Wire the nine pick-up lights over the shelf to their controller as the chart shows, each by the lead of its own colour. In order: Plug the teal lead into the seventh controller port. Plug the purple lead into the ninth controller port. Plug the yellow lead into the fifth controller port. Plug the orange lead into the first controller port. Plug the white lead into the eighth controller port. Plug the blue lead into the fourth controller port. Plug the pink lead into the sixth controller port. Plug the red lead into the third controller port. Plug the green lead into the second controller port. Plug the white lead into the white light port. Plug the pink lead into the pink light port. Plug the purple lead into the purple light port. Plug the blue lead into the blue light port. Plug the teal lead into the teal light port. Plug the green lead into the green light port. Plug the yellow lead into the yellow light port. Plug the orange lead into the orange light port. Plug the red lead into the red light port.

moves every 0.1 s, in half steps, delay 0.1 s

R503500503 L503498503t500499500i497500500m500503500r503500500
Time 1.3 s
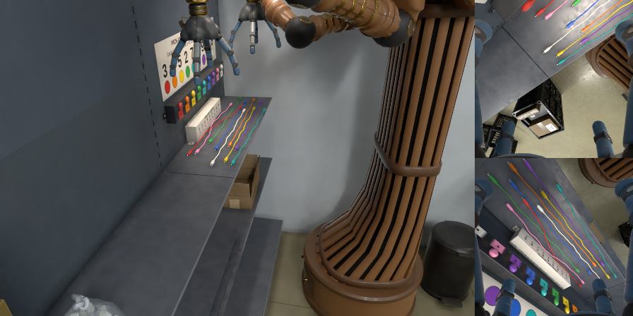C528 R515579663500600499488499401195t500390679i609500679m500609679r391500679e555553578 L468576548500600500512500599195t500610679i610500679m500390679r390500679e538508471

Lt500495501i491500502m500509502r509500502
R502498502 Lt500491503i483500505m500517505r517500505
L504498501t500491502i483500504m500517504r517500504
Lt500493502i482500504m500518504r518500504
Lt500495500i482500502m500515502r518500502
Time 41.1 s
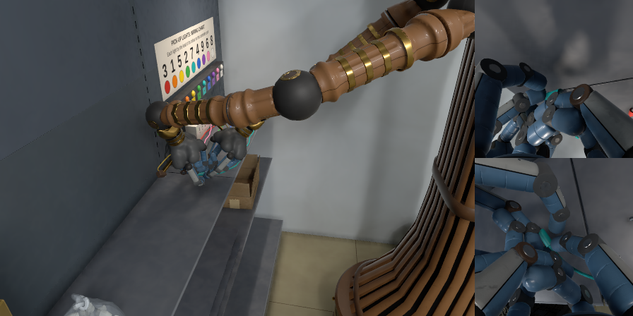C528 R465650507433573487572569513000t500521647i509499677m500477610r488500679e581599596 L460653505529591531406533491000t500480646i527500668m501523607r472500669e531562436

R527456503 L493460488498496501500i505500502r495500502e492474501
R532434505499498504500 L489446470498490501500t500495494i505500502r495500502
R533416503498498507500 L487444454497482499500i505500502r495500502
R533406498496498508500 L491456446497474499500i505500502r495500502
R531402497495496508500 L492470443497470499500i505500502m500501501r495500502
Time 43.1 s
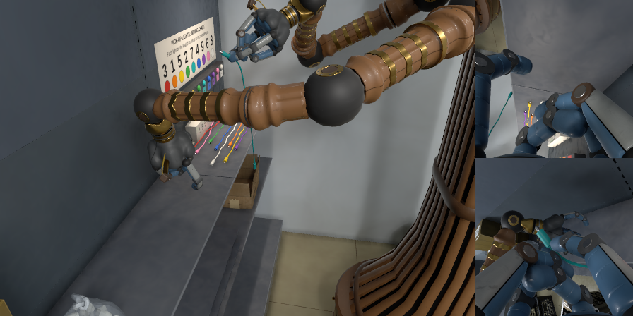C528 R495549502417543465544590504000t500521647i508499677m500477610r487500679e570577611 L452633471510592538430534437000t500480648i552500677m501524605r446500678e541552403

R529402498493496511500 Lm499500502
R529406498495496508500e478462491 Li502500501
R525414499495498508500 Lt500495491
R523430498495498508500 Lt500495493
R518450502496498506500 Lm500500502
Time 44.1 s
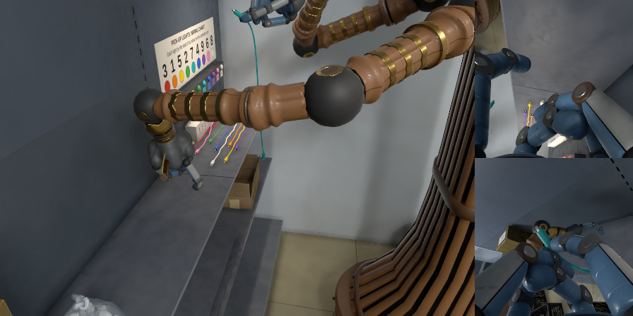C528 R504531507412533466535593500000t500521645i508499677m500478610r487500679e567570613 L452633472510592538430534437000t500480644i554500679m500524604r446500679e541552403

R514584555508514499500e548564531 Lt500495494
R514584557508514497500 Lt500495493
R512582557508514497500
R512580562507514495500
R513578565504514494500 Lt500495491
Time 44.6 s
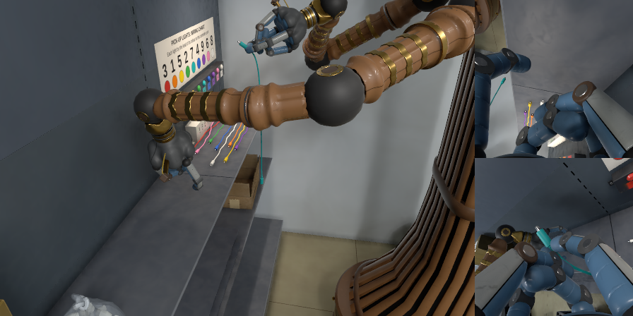C528 R507558525409537480537593502000t500521646i508499677m500477610r487500679e584590624 L452633471510592538430534437000t500480643i554500679m500524603r446500679e541552403

R513574570504514494500 Lt500495494
R512570572505514492500 Lt500495494
R513566576505512490500 Lt500495493
R512562579504512488500e564534534
R511556583504512488500 Lt500495491m500500503
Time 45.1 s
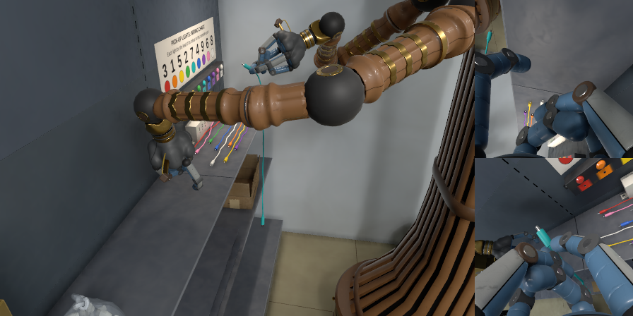C528 R510576544410543492543590501000t500521646i508499677m500477610r487500679e599599632 L452632471510592538430534437000t500480644i554500679m500524602r446500679e541552403

R512554585502510487500
R511550590501510485500 Lt500495494
R510544592500510483500 Lt500495494
R510542592500510483500e554506531
R511542594500510483500e553504529 Lt500495492
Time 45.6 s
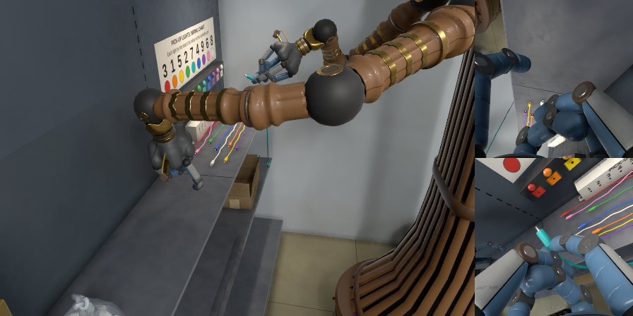C528 R512591568416555500555584497000t500521645i508499677m500478610r487500679e618604643 L452632471510592538430534437000t500480644i554500679m500524602r446500679e541552403

R511540594500510483500e550498531
R509538595500510483500e545494530
R509540595499510481500e542494527 Lt500495494
R509540595499508481500e539492526
R509538595500508483500
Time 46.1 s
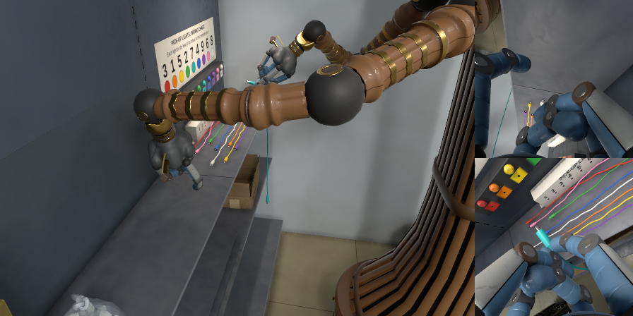C528 R515603594426567507567574491000t500521646i508499677m500477610r487500679e634605651 L452632471510592538430534437000t500480643i554500679m501523603r446500679e541552403

R509538595498510484500 Lt500495492
R507542593498510484500
R501548591501508485500e521490516
R489554585501508485500e508494510 Lt500495494
R474558575500506487500
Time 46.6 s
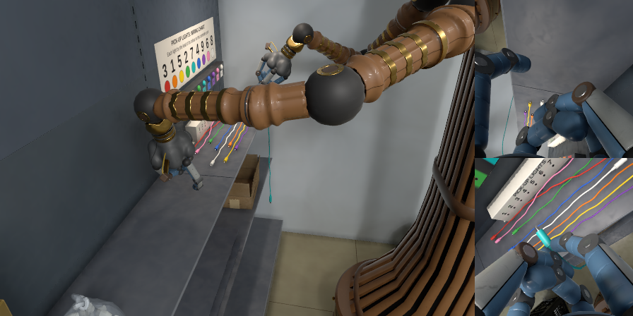C528 R516616620438578512576563485000t500521646i508499677m500477609r487500679e645602657 L453632472510592538430533437000t500479643i554500679m501523603r446500679e541552403

R461564563499506492500
R451566552500504494500 Lt500495492
R442568538501502497500
R434568529
R432568523 Lt500495494
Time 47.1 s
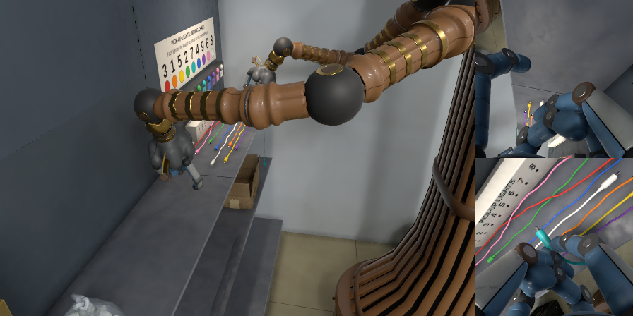C528 R503635636445582513580557481000t500521646i508499677m500477609r487500679e641601657 L452632472510592538430533437000t500480642i554500679m501523603r446500679e541552403

R431564521
R434556518501500502500 Lt500495493
R437542515
R448524510 Lt500495491
R462510507
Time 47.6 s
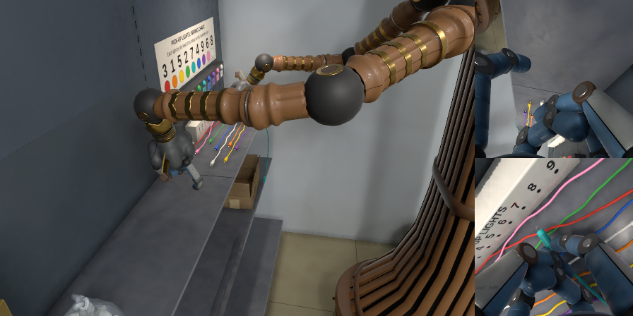C528 R483651642445583513580556481000t500521645i508499677m500477609r487500679e625598653 L452633472510592538430533437000t500480643i554500679m501523603r446500679e541552403

R480502503 Lt500495494
R496498499 Lt500495494
hold
Lt500495492
hold
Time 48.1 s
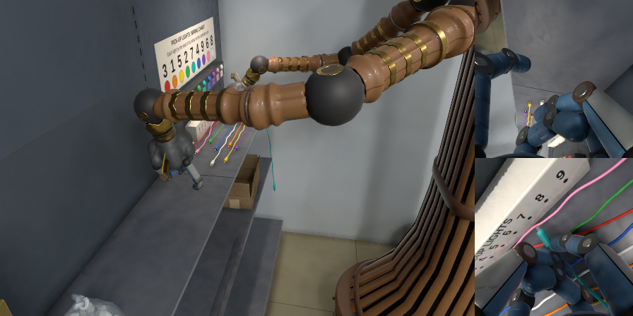C528 R480652643444582513580557481000t500521647i508499677m500477609r487500679e623598653 L453632472510592538430533437000t500480644i554500679m501524602r446500679e541552402

hold
Lt500495494
R502500499
hold
R502498499 Lt500495492
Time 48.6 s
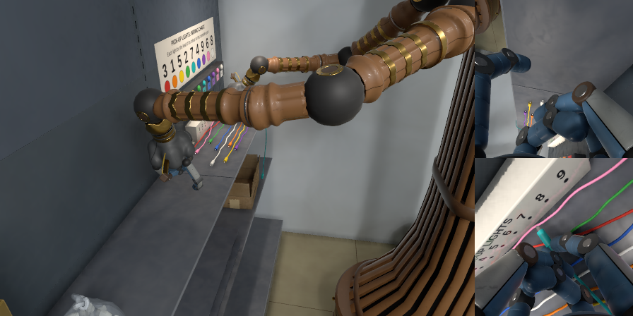C528 R480652643444582513580557481000t500521646i508499677m500477609r487500679e623598653 L452632472510592538430534437000t500480644i554500679m501524602r446500679e541552403

hold
Lt500495491
Lt500495494
hold
Lt500495493
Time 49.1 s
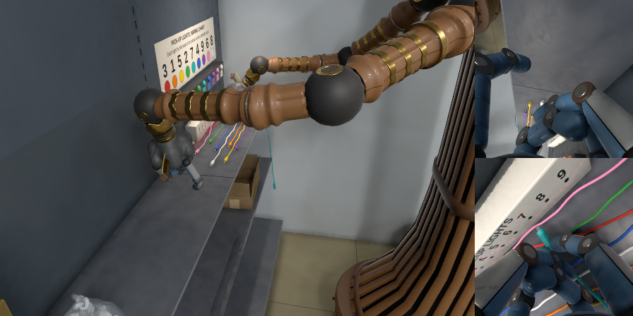C528 R480652643444582513580557481000t500521645i508499677m500477609r487500679e622598653 L452632472510592538430534437000t500479643i554500679m501524602r446500679e541552403

hold
Lt500495491
hold
Lt500495494
hold
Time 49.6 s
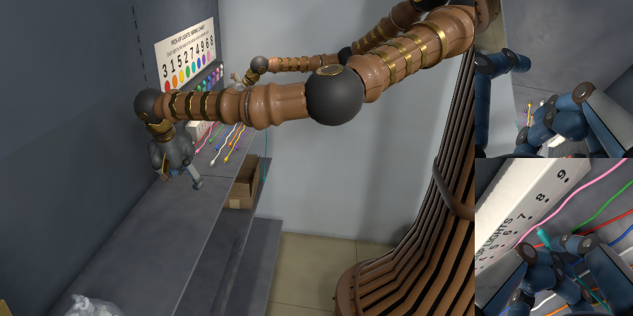C528 R480652643444582513580557481000t500521646i508499677m500477609r487500679e622598653 L452632472510592538430534437000t500479642i554500679m501523602r446500679e541552403

Lt500495493
hold
Lt500495491
hold
Lt500495494
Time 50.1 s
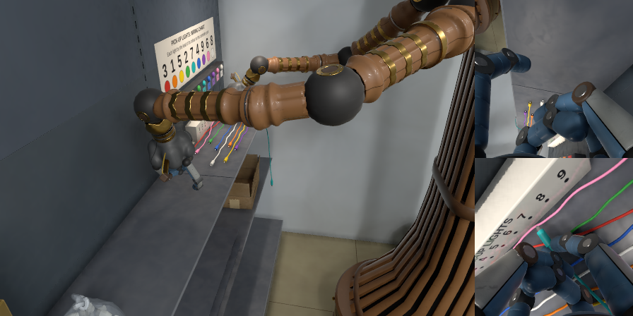C528 R480652643444582513580557481000t500521646i508499677m500477609r487500679e622598653 L452632472510592538430534437000t500479642i554500679m501523602r446500679e541552403

hold
hold
Lt500495492
Lt500495491
hold
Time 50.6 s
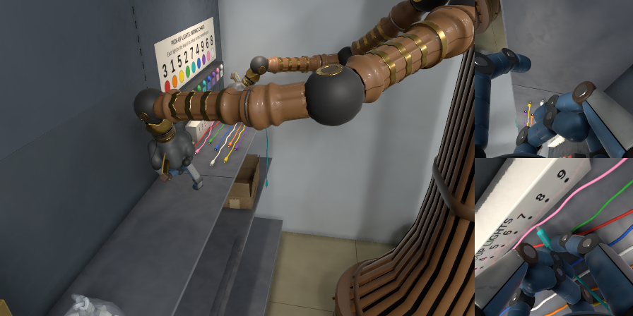C528 R480652643444582513580557481000t500521645i508499677m500477609r487500679e622598653 L452632472510592538430534437000t500480643i554500679m501523602r446500679e541552403

Lt500495494
hold
hold
Lt500495492
Lt500495491
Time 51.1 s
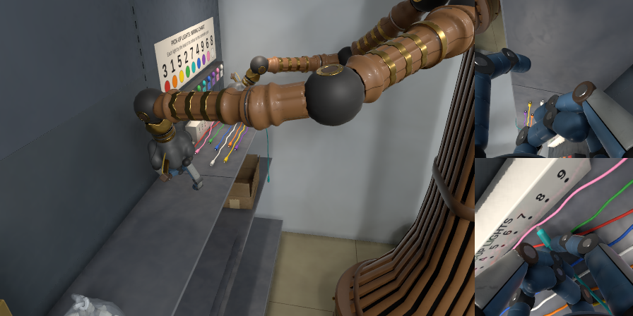C528 R480652643444582513580557481000t500521645i508499677m500477609r487500679e622598653 L452632472510592538430534437000t500480644i554500679m501524601r446500679e541552403

hold
Lt500495494
hold
hold
Lt500495492
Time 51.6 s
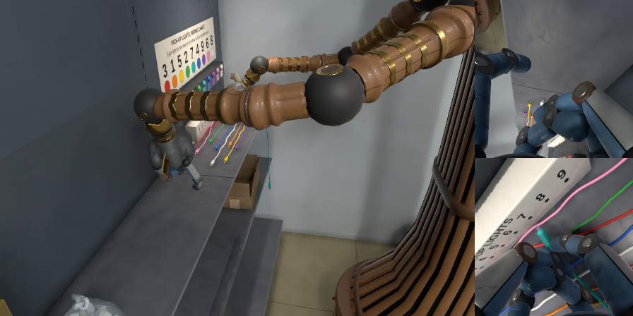C528 R480652643444582513580557481000t500521646i508499677m500477608r487500679e622598653 L452632472510592538430534437000t500480643i554500679m501524602r446500679e541552403

Lt500495491
hold
Lt500495494
hold
hold
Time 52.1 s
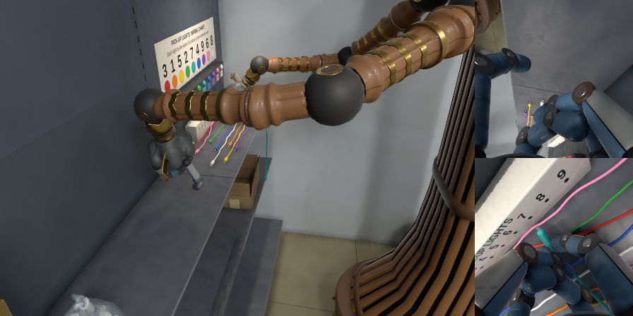C528 R480652643444582513580557481000t500521646i508499677m500477609r487500679e622598653 L452632472510592538430534437000t500479643i554500679m501524602r446500679e541552403

Lt500495492
Lt500495491
hold
Lt500495494
hold
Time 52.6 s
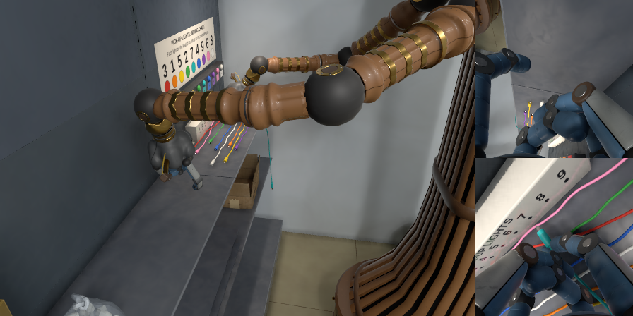C528 R480652643444582513580557481000t500521645i508499677m500477609r487500679e622598653 L452632472510592538430534437000t500479642i554500679m501524602r446500679e541552403

hold
Lt500495492
Lt500495491
hold
Lt500495494
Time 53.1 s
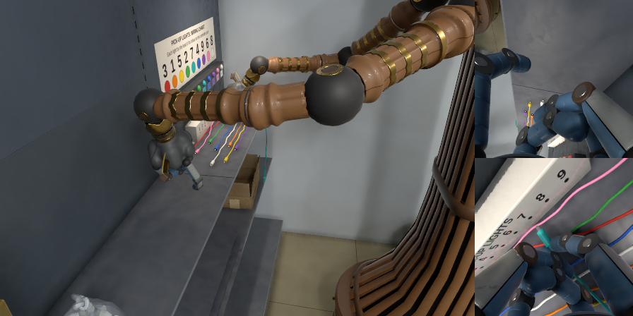C528 R480652643444582513580557481000t500521645i508499677m500477609r487500679e622598653 L452632472510592538430534437000t500479642i554500679m501523602r446500679e541552403

hold
hold
Lt500495492
Lt500495491
hold
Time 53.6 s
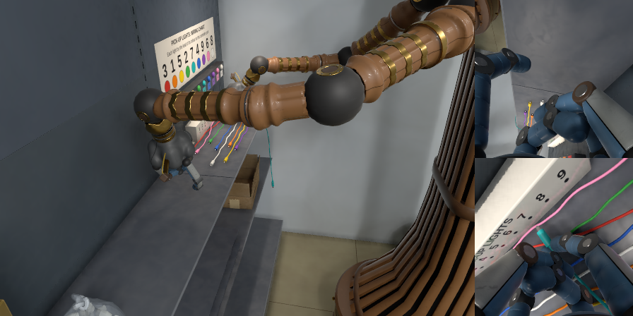C528 R480652643444582513580557481000t500521646i508499677m500477608r487500679e622598653 L452632472510592538430534437000t500479643i554500679m501524602r446500679e541552403

Lt500495494
hold
hold
Lt500495492
Lt500495491
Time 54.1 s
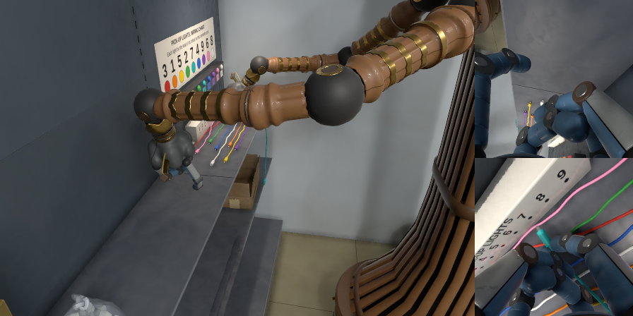C528 R480652643444582513580557481000t500522645i508499677m500477608r487500679e622598653 L452632472510592538430534437000t500480643i554500679m501524601r446500679e541552403

hold
Lt500495494
hold
hold
Lt500495492
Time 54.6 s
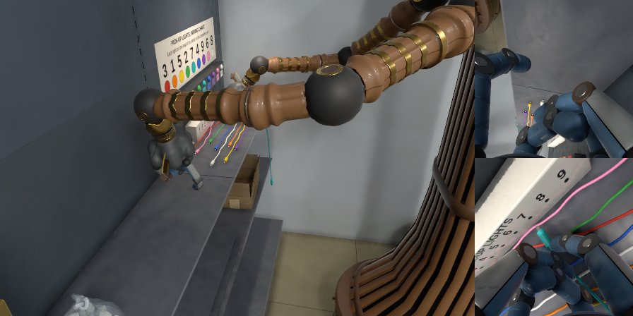C528 R480652643444582513580557481000t500521645i508499677m500477609r487500679e622598653 L452632472510592538430534437000t500480644i554500679m501524601r446500679e541552403

Lt500495491
hold
Lt500495494
hold
hold
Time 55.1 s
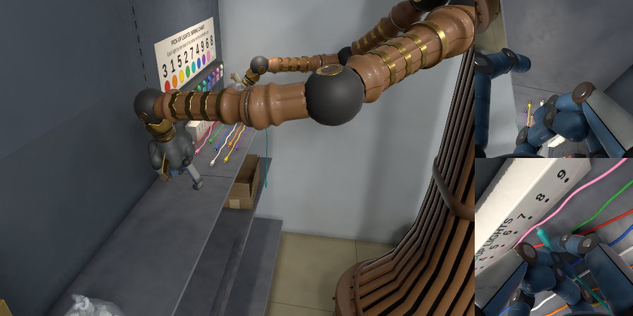C528 R480652643444582513580557481000t500521646i508499677m500477608r487500679e622598653 L452632472510592538430534437000t500479643i554500679m501524602r446500679e541552403

Lt500495492
Lt500495491
hold
Lt500495494
hold
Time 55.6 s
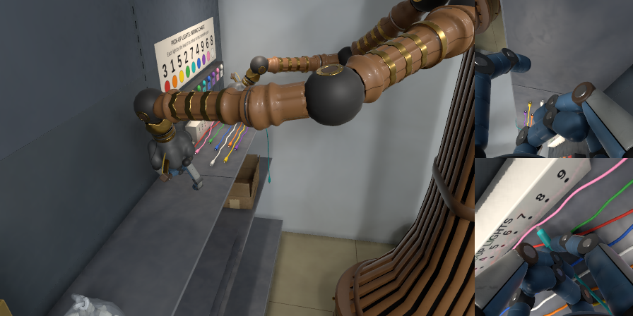C528 R480652643444582513580557481000t500522646i508499677m500477608r487500679e622598653 L452632472510592538430534437000t500479642i554500679m501524602r446500679e541552403

Lt500495493
hold
Lt500495491
hold
Lt500495494
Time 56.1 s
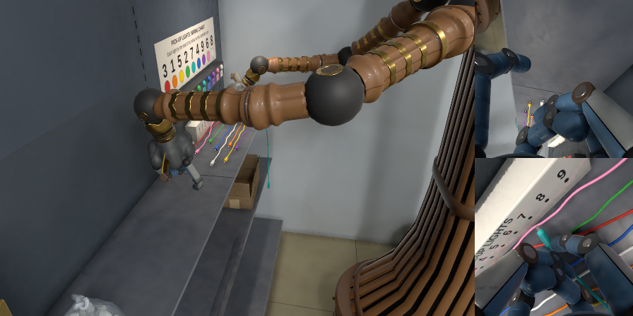C528 R480652643444582513580557481000t500521645i508499677m500477608r487500679e622598653 L452632472510592538430534437000t500479642i554500679m501523602r446500679e541552403

hold
Lt500495493
hold
Lt500495491
hold
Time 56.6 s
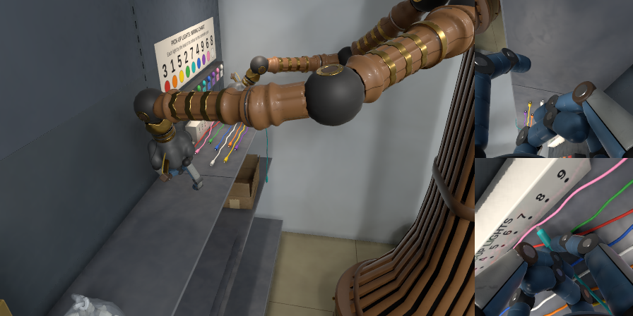C528 R480652643444582513580557481000t500521645i508499677m500477608r487500679e622598653 L452632472510592538430534437000t500479642i554500679m501524602r446500679e541552403

Lt500495494
hold
hold
Lt500495492
Lt500495491
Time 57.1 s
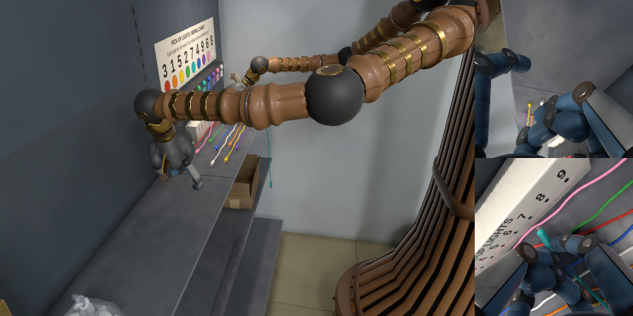C528 R480652643444582513580557481000t500521646i508499677m500477608r487500679e622598653 L452632472510592538430534437000t500480644i554500679m501524601r446500679e541552403

hold
Lt500495494
hold
Lt500495493
hold
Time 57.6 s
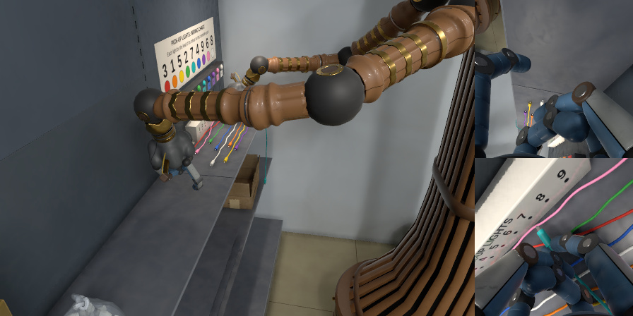C528 R480652643444582513580557481000t500522645i508499677m500477608r487500679e622598653 L452632472510592538430534437000t500479643i554500679m501524601r446500679e541552403

Lt500495491
hold
Lt500495494
hold
Lt500495493
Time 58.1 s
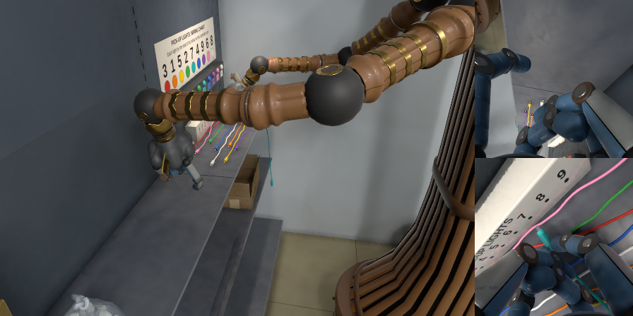C528 R480652643444582513580557481000t500521645i508499677m500477608r487500679e622598653 L452632472510592538430534437000t500479643i554500679m501524602r446500679e541552403

hold
Lt500495491m499499504
hold
Lt500495494
Lt500495494m500500503
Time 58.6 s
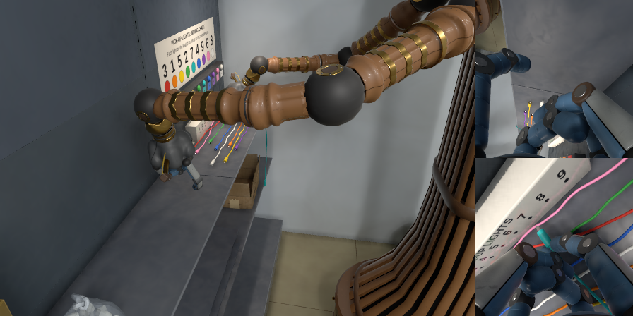C528 R480652643444582513580557481000t500521646i508499677m500477608r487500679e622598653 L452632472510592538430534437000t500479641i554500679m500523601r446500679e541552403

Lm500500503
Lt500495492
Lm500500503
Lt500495491
Lt500495494
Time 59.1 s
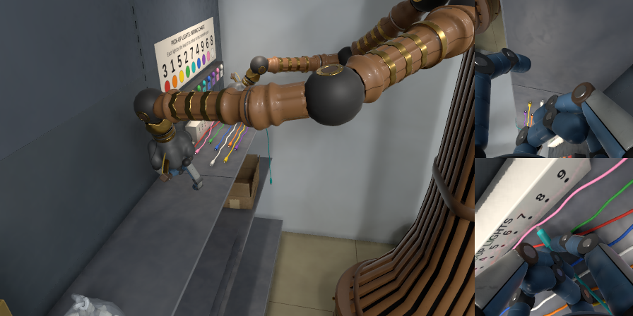C528 R480652643444582513580557481000t500522645i508499677m500477608r487500679e622598653 L452632472510592538430534437000t500479641i554500679m500523601r446500679e541552403

hold
Lt500495493
hold
Lt500495491
hold
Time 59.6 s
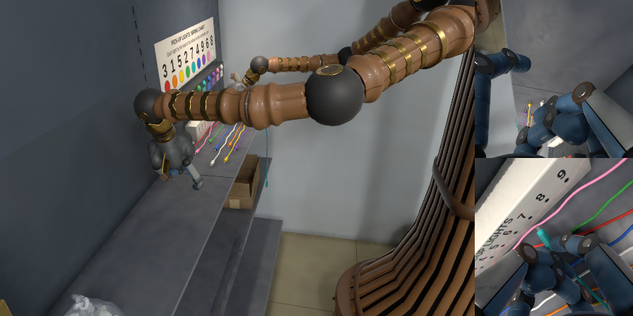C528 R480652643444582513580557481000t500522645i508499677m500477608r487500679e622598653 L452632472510592538430534437000t500479642i554500679m500522600r446500679e541552403

Lt500495494
hold
Lt500495493
R499496503
R493496505501500497500 Lt500495491
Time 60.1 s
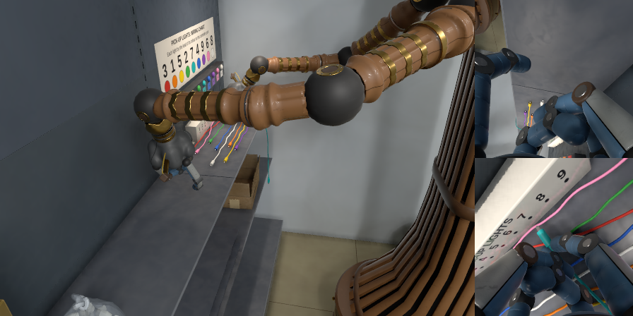C528 R480652643444582513580557481000t500521645i508499677m500477608r487500679e622598653 L452632472510592538430534437000t500479643i554500679m500523600r446500679e541552403

R492494503
R492494503499500498500 Lt500495494
R494496502499500498500
R497496503 Lt500495493
R499496503
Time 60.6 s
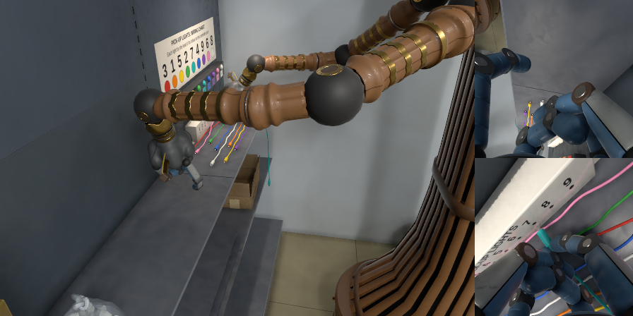C528 R477651643446583513581556482000t500522646i508499677m500477608r487500679e619595653 L452633472510592538430534437000t500479643i554500679m500523600r446500679e541552403

R499496503 Lt500495491
R496498501
R496500501 Lt500495494
R496500501
R496498501 Lt500495493
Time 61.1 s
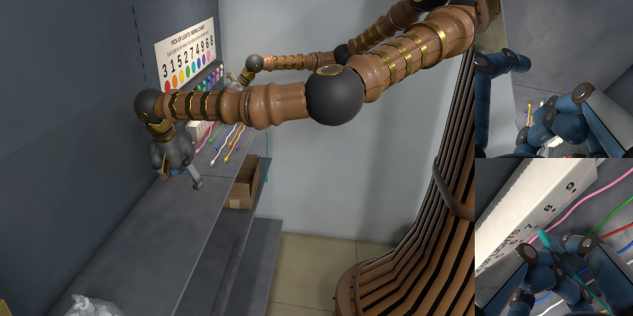C528 R476651644446583514581556481000t500522645i508499676m500477608r487500679e617594653 L452632472510592538430534437000t500478642i554500679m500522600r446500679e541552402

R494496502
R492496503 Lt500495491
R491496503
R489496504 Lt500495494
R489496506
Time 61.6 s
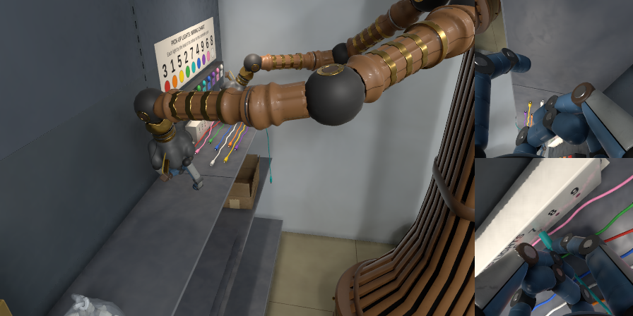C528 R474650644446583514581556482000t500522644i508502676m500477608r487504679e616593652 L453632472510592538430533437000t500478641i554500679m500522600r446500679e541552403

R488496507 Lt500495493
R484498504t500512483i492494496m500498503
R484498502t500512482i489491494 Lt500495491
R491498503t500512481i489489494
Rt500512479i491490495 Lt500495494
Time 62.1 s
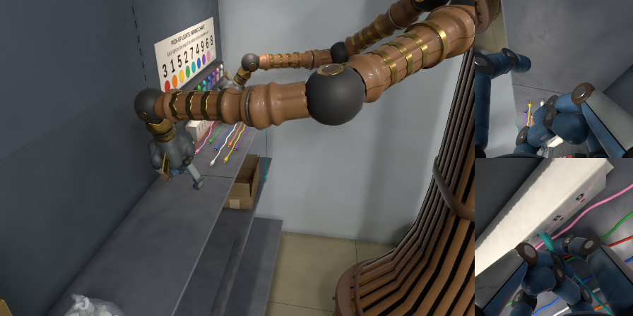C528 R472650645447583513581555481000t500522646i508504676m500477607r487507679e613592652 L453632472510592538430533437000t500478641i554500679m500522600r446500679e541552403

R500500504t500512480
R507502502t500512483 Lt500495493
R510502498
R512502498 Lt500495491
R510502498
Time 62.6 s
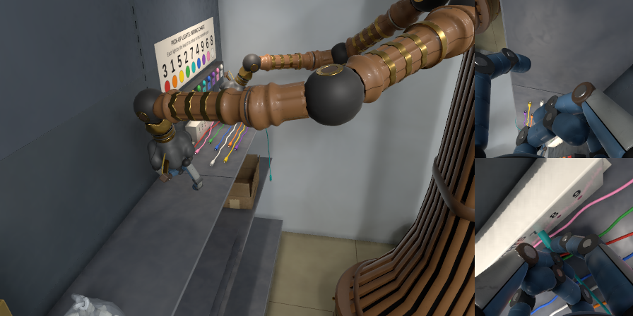C528 R473651644446583514581556482000t500522645i508498676m500477607r487500679e615593652 L452633472510592538430534437000t500478641i554500679m500522600r446500679e541552403

Rt500512481m500498503 Lt500495494
Rt500512480i491496495r513501493
Ri491496495 Lt500495493
Rt500511483i491495495
Ri490495495 Lt500495491
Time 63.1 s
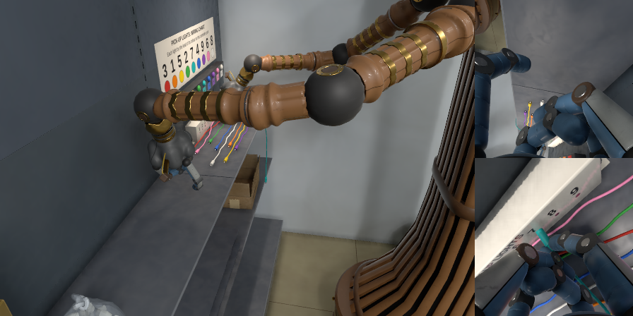C528 R474651644446583514581556481000t500522643i508496677m500478607r487499679e616594652 L452632472510592538430533437000t500479643i554500679m500523599r446500679e541552402

Ri490494495 Lm500500503
R504498501 Lt500495494
hold
R503498501 Lt500495493
hold
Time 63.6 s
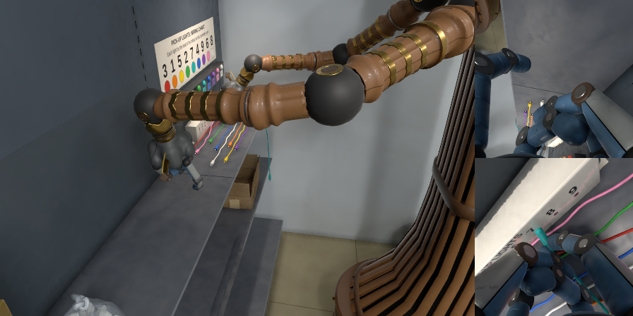C528 R474651644446583514581556481000t500522643i507494677m500477606r486498680e616594652 L452632472510592538430534437000t500478643i554500679m500522599r446500679e541552402

Lt500495491
hold
R503498501500498500500 Lt500495494
hold
Lt500495493
